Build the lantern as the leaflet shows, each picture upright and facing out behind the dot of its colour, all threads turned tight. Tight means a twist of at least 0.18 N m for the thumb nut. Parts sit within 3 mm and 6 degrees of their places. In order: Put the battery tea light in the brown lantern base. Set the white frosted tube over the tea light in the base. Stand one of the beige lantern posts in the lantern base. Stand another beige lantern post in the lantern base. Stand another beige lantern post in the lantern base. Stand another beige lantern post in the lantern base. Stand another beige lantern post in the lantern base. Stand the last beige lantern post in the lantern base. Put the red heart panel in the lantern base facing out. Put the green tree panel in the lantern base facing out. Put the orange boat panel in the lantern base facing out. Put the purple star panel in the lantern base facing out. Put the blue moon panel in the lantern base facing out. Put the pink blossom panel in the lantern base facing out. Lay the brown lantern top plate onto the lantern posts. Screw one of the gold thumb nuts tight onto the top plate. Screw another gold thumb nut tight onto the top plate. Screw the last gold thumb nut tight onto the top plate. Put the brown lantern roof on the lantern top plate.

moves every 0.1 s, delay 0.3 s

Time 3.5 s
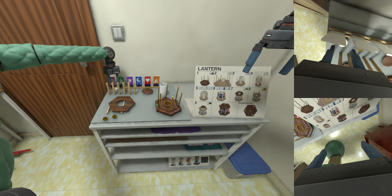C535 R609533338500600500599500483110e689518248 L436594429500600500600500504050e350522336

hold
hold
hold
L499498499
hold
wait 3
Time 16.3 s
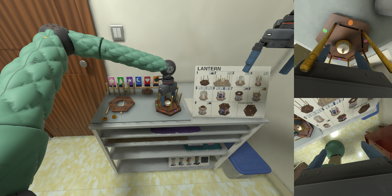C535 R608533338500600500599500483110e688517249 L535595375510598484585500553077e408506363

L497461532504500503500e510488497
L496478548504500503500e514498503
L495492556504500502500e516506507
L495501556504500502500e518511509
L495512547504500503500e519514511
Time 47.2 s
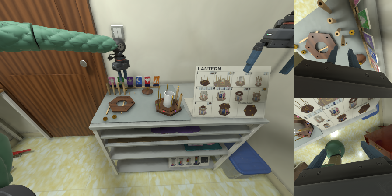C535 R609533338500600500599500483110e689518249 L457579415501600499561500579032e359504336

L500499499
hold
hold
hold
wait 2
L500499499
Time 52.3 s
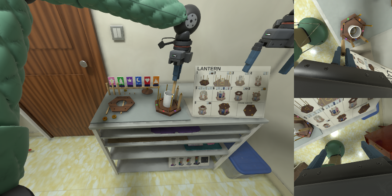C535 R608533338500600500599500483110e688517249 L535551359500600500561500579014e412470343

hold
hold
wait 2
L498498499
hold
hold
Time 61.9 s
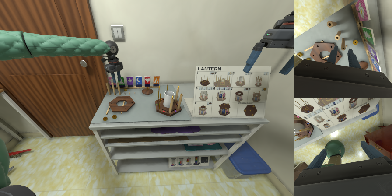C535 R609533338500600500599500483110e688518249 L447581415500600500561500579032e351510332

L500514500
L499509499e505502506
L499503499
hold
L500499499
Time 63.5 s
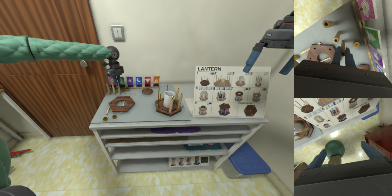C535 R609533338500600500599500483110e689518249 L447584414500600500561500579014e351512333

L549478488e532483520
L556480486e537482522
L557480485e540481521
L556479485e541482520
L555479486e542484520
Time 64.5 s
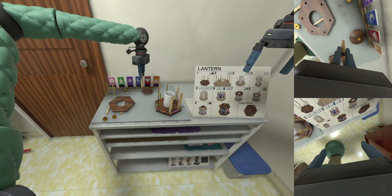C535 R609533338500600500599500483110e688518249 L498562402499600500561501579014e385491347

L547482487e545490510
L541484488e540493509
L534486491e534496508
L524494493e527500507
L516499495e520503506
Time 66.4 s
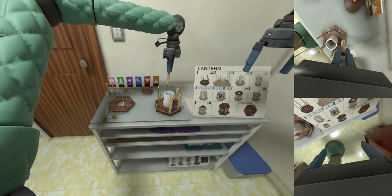C535 R608533338500600500599500483110e688517249 L534553393500600500561500579014e414483353

L498504499
L498505499
L499505499
hold
hold
hold
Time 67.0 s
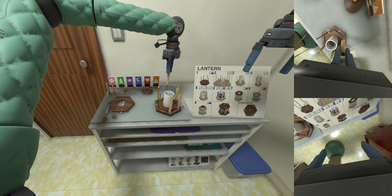C535 R608533338500600500599500483110e688517249 L534556393500600500561500579014e414484354

L498508499e506505505
L498518499e506509507
L499527500e506514510
L499533500e507518512
L499535499e507518512
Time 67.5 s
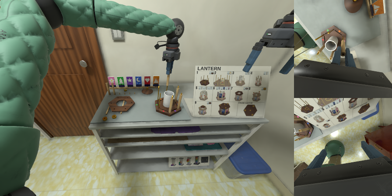C535 R608533338500600500599500483110e688517249 L534560393500600500561500579015e414485355

L499533499e507518511
L498527499e507516510
L498522498e506514509
L499514499e506511507
L499508499e506508505
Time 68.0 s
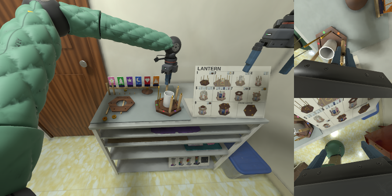C535 R608533338500600500599500483110e688517249 L534577393500600500561500579014e416492359

L499503499
hold
hold
L499498499500500500519
hold
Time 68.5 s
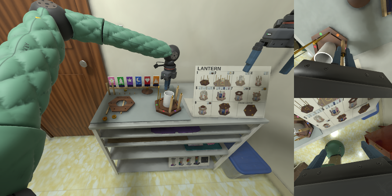C535 R608533338500600500599500483110e688517249 L534583393500600500561500579014e416494360

hold
hold
L499497499
L498490499
L498480499
L498463499e501490495
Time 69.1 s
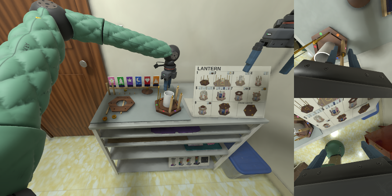C535 R608533338500600500599500483110e688517249 L534583393500600500561500579033e416494360

L493453500e497486492
L472466505e479494491
L449488510e462505492
L437501513e453512492
L437504513e454514491
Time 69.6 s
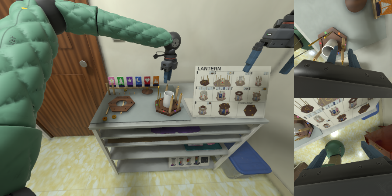C535 R608533338500600500599500483110e687517249 L529566394500600500561500579033e410488355

L438505512e456515489
L438505511e457515487
L439505511e458516486
L438505512e460517485
L437505513e461518484
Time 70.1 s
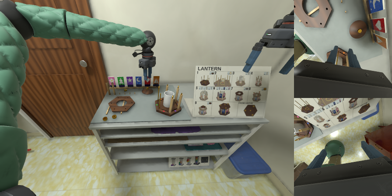C535 R609533338500600500599500483110e688518248 L495569402500600500561500579033e382494347

L438505512e464518483
L439505512e466518482
L438505512e468519482
L444504510e473516484
L448505510e477516486
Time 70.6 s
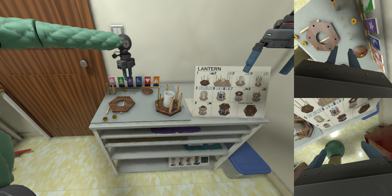C535 R609533338500600500599500483110e688518249 L462572409500600500561500579033e358503335

L460508507e485514491
L473512505e492510496
L486511502e498508502
L496509500e502505505
hold
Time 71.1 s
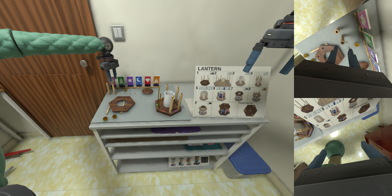C535 R609532338500600500599500483110e689518249 L438577414500600500561500579033e346510327

L500500499
hold
hold
hold
hold
hold
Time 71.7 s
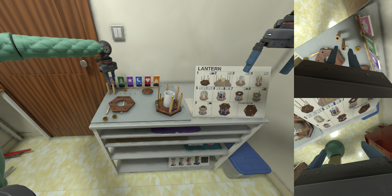C535 R609532338500600500599500483110e689518249 L437580414500600500561500579033e345512327

L501498499
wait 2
L500499499
hold
L500500499
L500503499
L500508499
L500513499
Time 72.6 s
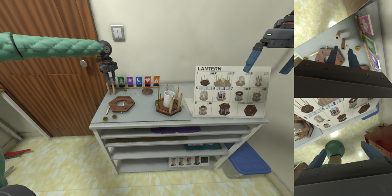C535 R609532338500600500599500483110e689518249 L437580414500600500561500579033e345512327

L500516499
L499513499
L499509499
hold
L500500499
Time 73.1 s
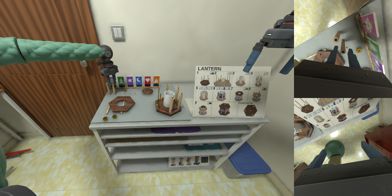C535 R609533338500600500599500483110e689518249 L437587414500600500561500579033e345515328

hold
hold
L500498499500500500478
hold
hold
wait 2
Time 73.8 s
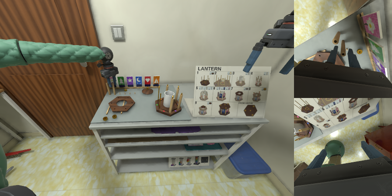C535 R609532338500600500599500483110e689518249 L437588414500600500561500579029e345515328

hold
L499494499500500500495e505496504
L499486499e505492502
L505479497
L513476492
L525476485
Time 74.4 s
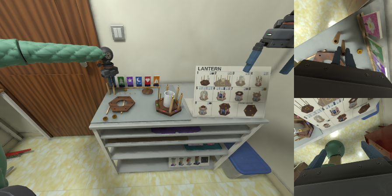C535 R609533338500600500599500483110e689518249 L437586414500600500561500579014e345513328

L540478476e519484512
L551479470e525479515
L553479470e527480516
L553479469e529480516
L551480469e531480516
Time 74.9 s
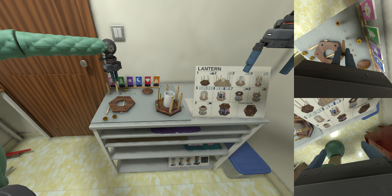C535 R609533338500600500599500483110e689518249 L454574405500600500561500579014e352505330

L552480469e534479516
L552480469e537479516
L552479470e538479515
L552480469e540479515
L550481470e541480513
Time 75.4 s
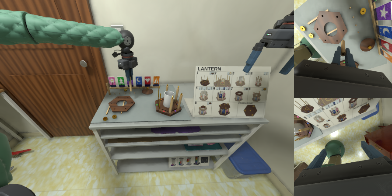C535 R609533338500600500599500483110e688518249 L483563388499600500561500579014e368493337

L548481472e541481512
L543482474e538484510
L536485478e534487508
L528490482e528492507
L521496487e523496507
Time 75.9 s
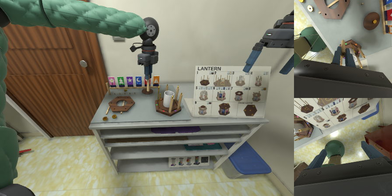C535 R609533338500600500599500483110e688518249 L508555374499600500561500579014e388480342

L512501492
L504504496
L500504498
L498502499
hold
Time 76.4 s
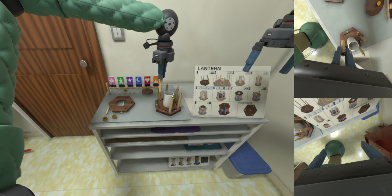C535 R608532338500600500599500483110e688517249 L520552367500600500561500579014e397477344

hold
hold
hold
hold
hold
L498499499
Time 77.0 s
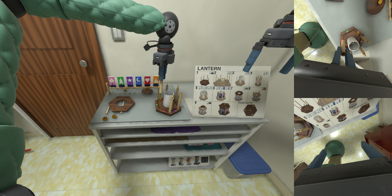C535 R609532338500600500599500483110e688517249 L520553367500600500561500579014e397477344

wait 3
L498501499
L498503500
L499504500
L499504499
hold
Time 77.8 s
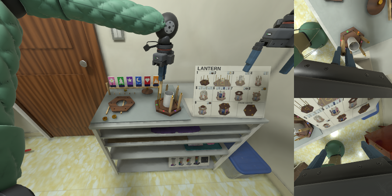C535 R609532338500600500599500483110e688517249 L520555367500600500561500579014e397478344

L499500499
hold
hold
L498508499
L498518499e505507508
L499527500e507509510
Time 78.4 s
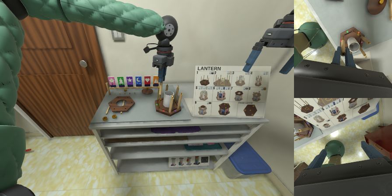C535 R609532338500600500599500483110e688517249 L520556367500600500561500579014e397478345

L499532499e508513513
L499535499e507516514
L499532499e508516513
L499527498e507514511
L499522498e507512510
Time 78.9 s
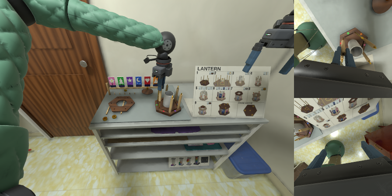C535 R609533338500600500599500483110e688518249 L520572367500600500561500579014e399484349

L498515499e506509508
L498508499
L499503499
hold
hold
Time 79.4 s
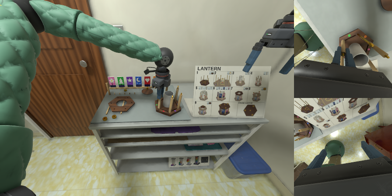C535 R608533338500600500599500483110e688517249 L520583367500600500561500579014e400487352

hold
L498498499500500500519
hold
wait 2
L500495499
L500488499
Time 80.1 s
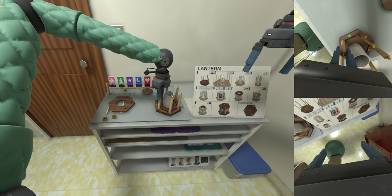C535 R608533338500600500599500483110e688517249 L520583367500600500561500579033e400488352

L499474500
L497460500e497488491
L485462506e486491489
L465481516e470505491
L450499524e460516492
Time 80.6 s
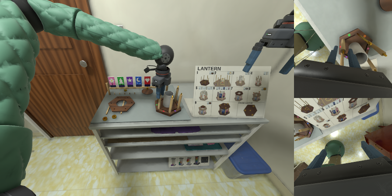C535 R608533338500600500599500483110e688517249 L520573367500600500561500579033e398484349

L445504526e458519490
L446503525e461520489
L446502526e462520488
L447502525e465519488
L447503525e467519487
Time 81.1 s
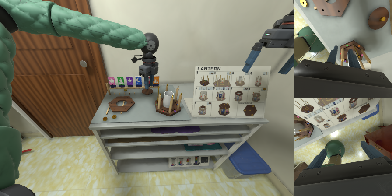C535 R609533338500600500599500483110e688517249 L495569379500600499561500579033e376490341

L446503526e469519487
L446504526e471519487
L447503525e475518487
L447503525e477518487
L446502526e478518488
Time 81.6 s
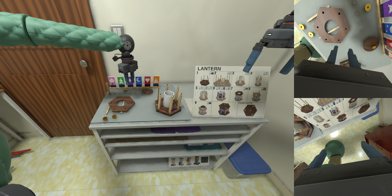C535 R609533338500600500599500483110e688518249 L466572394500600499561500579033e356501332

L448502525501500500500e482515489
L450503524e485515491
L454502521e489513494
L465504517e493510497
L477509511e497509501
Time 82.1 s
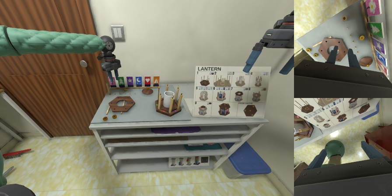C535 R609533338500600500599500483110e689518249 L438574408501600500561500579033e343509323

L489511505e501506504
L496509501
L499505499
L500501499
hold
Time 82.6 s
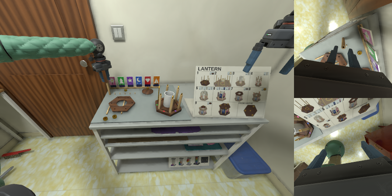C535 R609533338500600500599500483110e689518249 L426579414500600500561500579033e340514321

hold
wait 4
L502499499
hold
hold
hold
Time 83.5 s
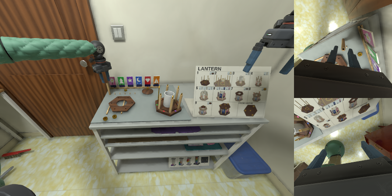C535 R609532338500600500599500483110e689518249 L427580414500600500561500579033e340514321

L501502499
L502507499
L502513499e503511509
L501516499e501519510
L500514499
L499509499
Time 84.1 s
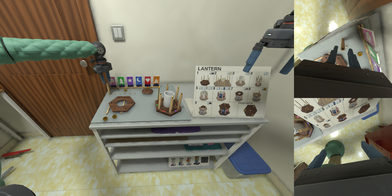C535 R609533338500600500599500483110e689518249 L428583414500600500561500579033e340516323

L500503498
L500500498
hold
hold
L500499500500500500478
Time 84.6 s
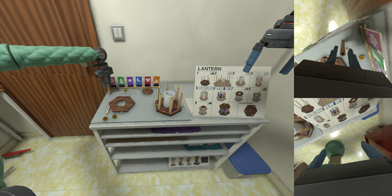C535 R609533338500600500599500483110e689518249 L428588414500600500561500579033e339520323

hold
L500498499
hold
hold
hold
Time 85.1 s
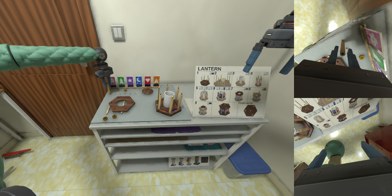C535 R609533338500600500599500483110e689518249 L428588414500600500561500579015e339520323

L500497499500500500495
L500491499
L501484499
L506478497
L515476494e510488507
L531477489e517484513
